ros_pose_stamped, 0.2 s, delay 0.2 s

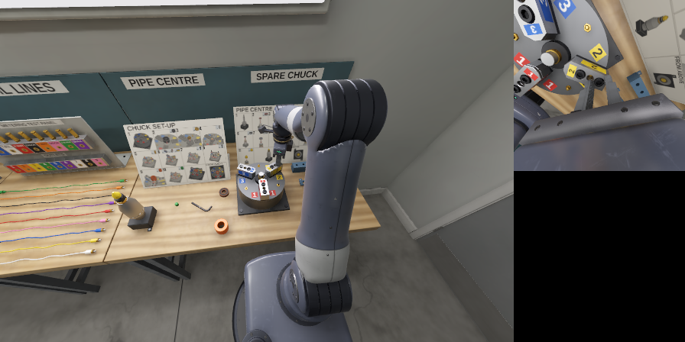R 521 7 152, -1 0 -100, 96 -29 -1, 24. Base. Head -5 50. Camera 18 147 699, 64 -6 -77, -9 -100 0
pose: {position: {x: 0.5211, y: 0.0071, z: 0.1523}, orientation: {x: -0.803, y: -0.596, z: 0.003, w: 0.004}}
gripper: {position: 0.0236}
base: {forward: 0.0000, left: 0.0000, turn_left: 0.000}
head: {pan: -0.088, tilt: 0.874}

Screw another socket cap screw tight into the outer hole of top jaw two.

pose: {position: {x: 0.5207, y: 0.0068, z: 0.1518}, orientation: {x: -0.456, y: -0.890, z: 0.002, w: 0.001}}
gripper: {position: 0.0242}
base: {forward: 0.0001, left: 0.0000, turn_left: 0.000}
